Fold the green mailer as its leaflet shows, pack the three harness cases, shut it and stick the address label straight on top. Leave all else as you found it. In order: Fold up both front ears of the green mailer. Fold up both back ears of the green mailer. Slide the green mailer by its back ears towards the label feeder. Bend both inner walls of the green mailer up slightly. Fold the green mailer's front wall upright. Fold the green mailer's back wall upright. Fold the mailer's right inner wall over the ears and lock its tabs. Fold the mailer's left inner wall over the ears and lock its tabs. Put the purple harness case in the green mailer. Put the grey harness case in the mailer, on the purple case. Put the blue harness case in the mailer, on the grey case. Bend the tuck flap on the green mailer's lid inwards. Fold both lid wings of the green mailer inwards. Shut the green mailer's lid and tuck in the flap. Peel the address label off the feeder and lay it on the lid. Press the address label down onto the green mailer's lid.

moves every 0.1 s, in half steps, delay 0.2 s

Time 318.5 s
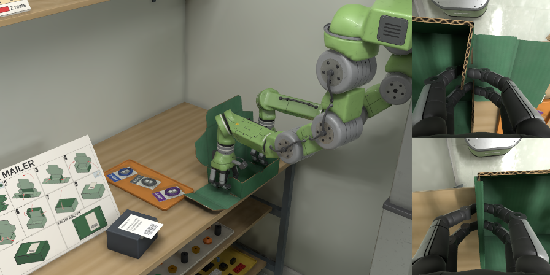C528 R559757700500600501433500425003t519490642i518508642m482509643r482490642e627687664 L518761656496600494437493423000t519483630i518467647m482478647r482493633e568684600

Rt500499500i500501500m500501500r500499500
R500496497t500499500i500501500m500501500r500499500
Rt500499500i500501500m500501500r500499500
Rt500499499i500501499m500501499
Rt500498499i500502499m500502499r500499499
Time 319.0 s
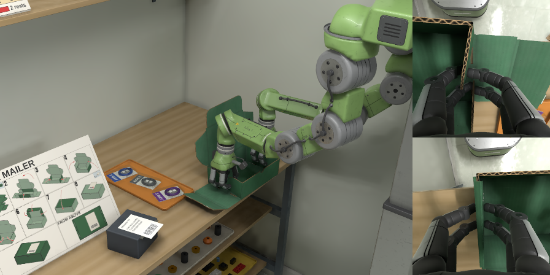C528 R559756700500600500433500425009t519487643i518511643m482512644r482487643e627687664 L518761656496600494437493423000t519482630i518467647m482478647r482493633e568684600

R500500500t500498499i500502499m500502499r500499499
Rr500499499
hold
Rt500501500
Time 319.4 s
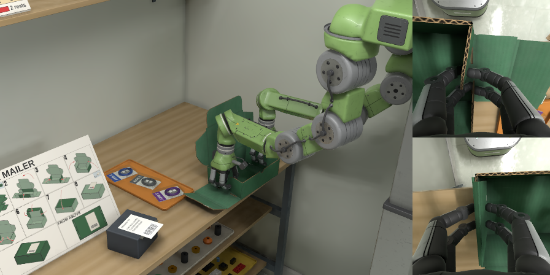C528 R559756699500600500433500425015t519484642i518515643m482515644r482485642e627687664 L518761656495600494437493423000t519483630i518467647m482478647r482493633e568684600

Rt500502500i500498499
Rm500498499r500501500
hold
Ri500497499m500497499
Rt500501500
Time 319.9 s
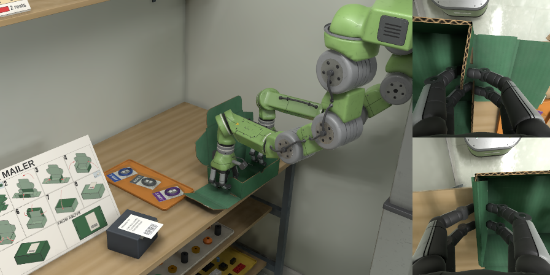C528 R559756699500600500433500425015t519485642i518516643m482516643r482485642e627687664 L518761656495600494437493423000t519483630i518467647m482478647r482493633e568684600

hold
hold
Ri500497500m500497500
Rt500501500
R503498500
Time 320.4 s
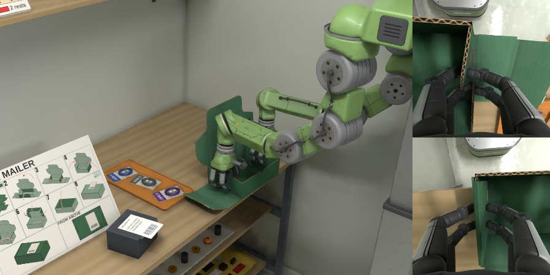C528 R559756699500600500433500425014t519485642i518515643m482516643r482485642e627687664 L518761656495600494437493423000t519482630i518467647m482478647r482493633e568684600

Ri500497499m500497499
R501500501
Rt500501500i500496499
Rm500497499
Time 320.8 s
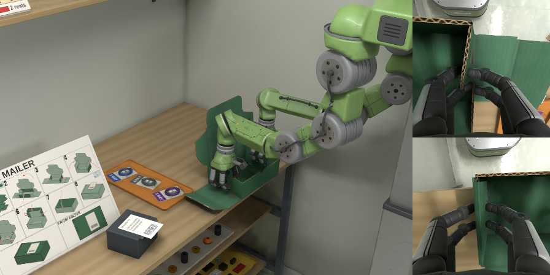C528 R559756699500600500433500425014t519485642i518515643m482515644r482485642e627687664 L518761656495600494437493423000t519483630i518467647m482478647r482493633e568684600

R501496501t500503500i500494499m500495499r500502500
R503472503t500504499i500494498m500494498
R506444505
R509438511
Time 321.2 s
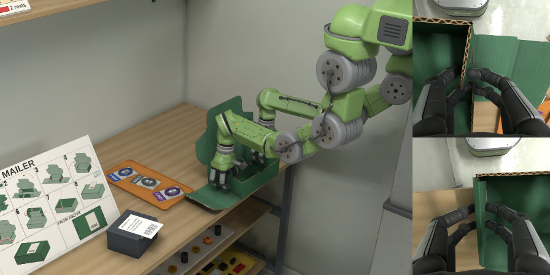C528 R559756699500600500433500425012t519486643i518514644m482514644r482485642e627687664 L518761656495600494437493423000t519483630i518467647m482478647r482493633e568684600

R513448515m500495498
R513464515i500494497
R509480511t500497501i500502500m500503501r500498501
R502490504t500493503i500509503m500509503r500495503
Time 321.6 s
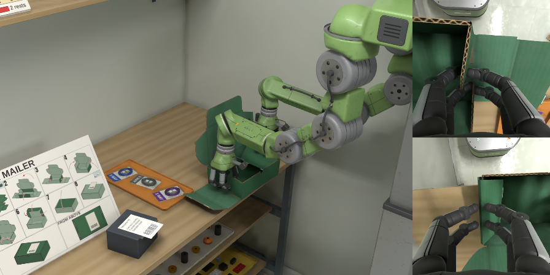C528 R561744701499600501433500425006t519489642i518511643m482511642r482487642e628684664 L518761656495600494437493423000t519482630i518467647m482478647r482493633e568684600

Rt500492504i500510504m500510504r500494503
Ri500508503m500509503
R500500500
hold
